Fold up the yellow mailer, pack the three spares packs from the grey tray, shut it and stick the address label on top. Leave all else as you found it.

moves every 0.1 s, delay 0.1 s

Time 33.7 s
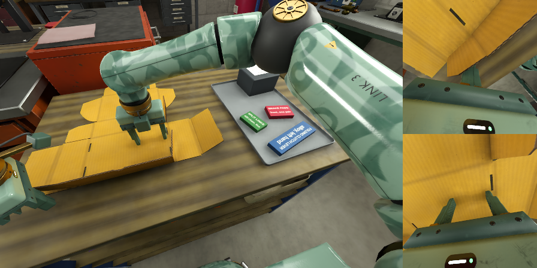C550 R462595323500600500596499528070e531520313 L414590275500600500574500432000e366536222 E484550

L489500533500482500500
L498500535501481500500
L506500534501481500500
L515500530500481501500
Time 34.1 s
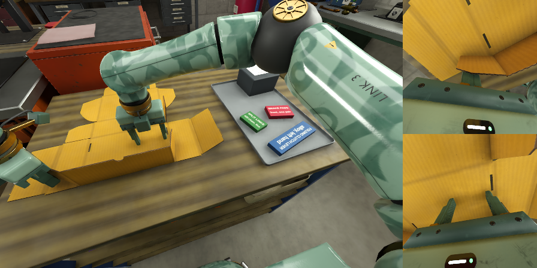C550 R462595323500600500596499528070e531520313 L410590289500600500589500454000e368535231 E484550

L523500525500481500500
L529500518500481500500
L532501509500482500500
L531501500501483500500
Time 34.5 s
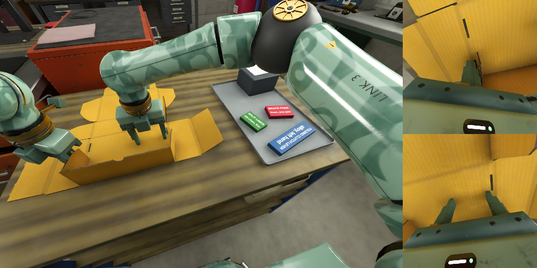C550 R462595323501600500596499528070e531520313 L419590299500600499598500482000e374533244 E484550

L528500494501484500500
L522500491500486500500
L516500492499489499500
L504498504500493499500
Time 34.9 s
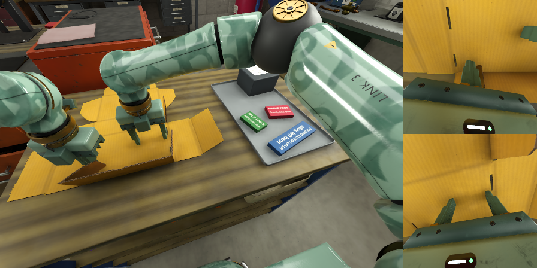C550 R462595323500600500596500528070e531520313 L431590297499600500600501506000e377530251 E484550

L492496518500496499500
L482494530500495500500
L475493537500494500540
L469495537500495499540
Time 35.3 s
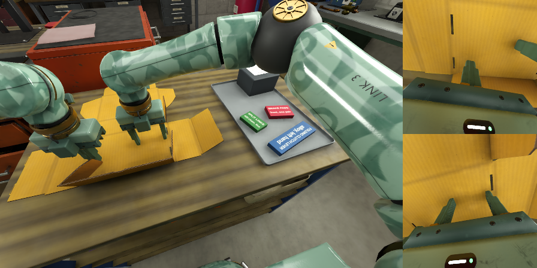C550 R462595323500600500596499528070e531520313 L429588303500600500599500515000e379529253 E484550

L464499535500495498540
L459503530501496497516
L457505527502496497500
L458506523502496497500
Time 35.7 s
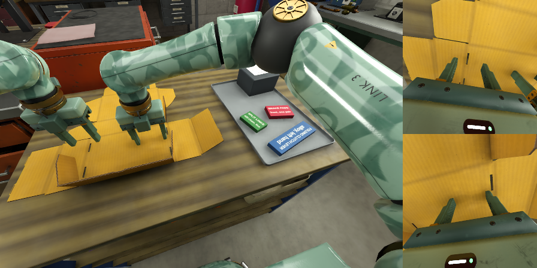C550 R462594323500600500596500528070e531520313 L415587318503600500597497522055e380530254 E484550

L462506521501497497500
L471508516501498498500
L481511512501499499500
L491514507
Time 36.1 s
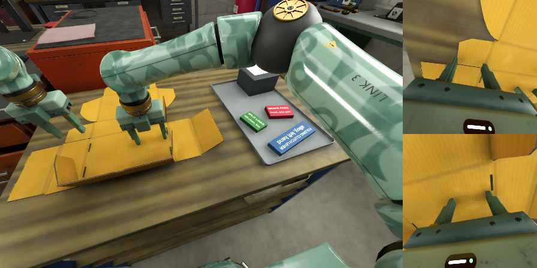C550 R462594323500600500596500528070e531520313 L399589326508600502596492527055e380534255 E484550

L499514504
L504509502
L507504503
L510504503
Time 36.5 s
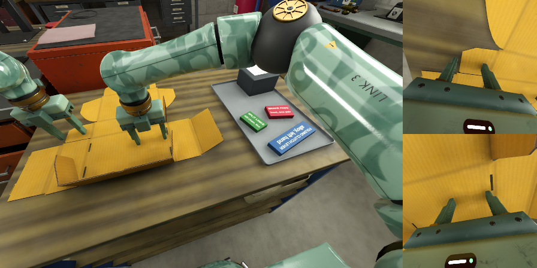C550 R462595324500600500596499528070e531520313 L397593328507600503596492527056e381537256 E484550

L511504504
hold
hold
L505498502500500496500
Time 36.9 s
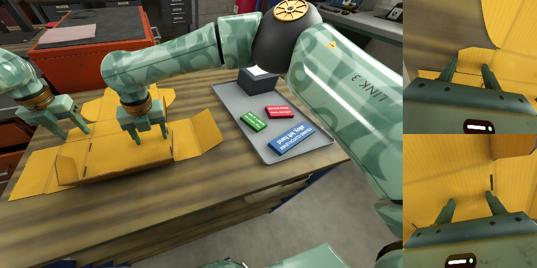C550 R462595324500600500596499528070e531520314 L399593329506600502596494528056e382536257 E484550

L504492502501500495500
L505486502502500495500
L507484503502500494500
L511481504502500493500
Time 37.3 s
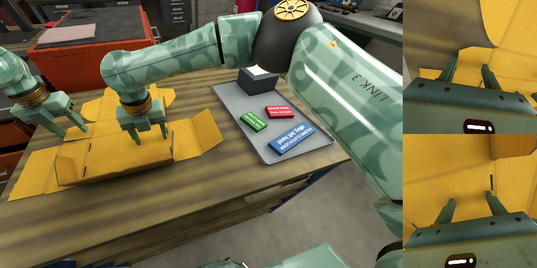C550 R462594323500600500596500528070e531520313 L400590329509600503596490528056e381535256 E484550

L517476506502500491500
L524476508502501490500
L530479509503501489500
L535487511503500489500
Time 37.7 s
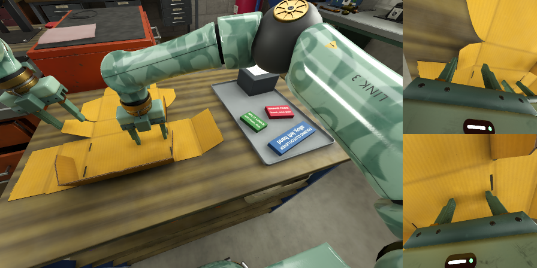C550 R462595324500600500596499528070e531520314 L404580330518598506594481528056e381532257 E484550

L538496512503500488500
L538508512503501486500
L535520511503501486500
R501513500499500500500 L529531509502500488500
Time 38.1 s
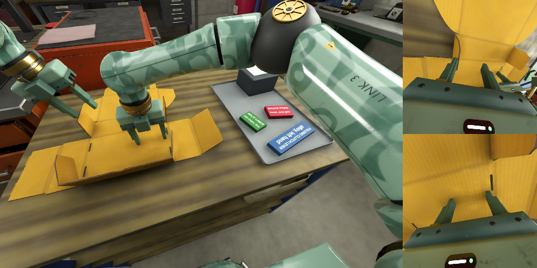C550 R462595324500600501596500528070e530521314 L418573335533594511590465526053e383532260 E484550

L525531508503500489500
L518521506503500491500
L509514503502501495540
L499499501503508502540
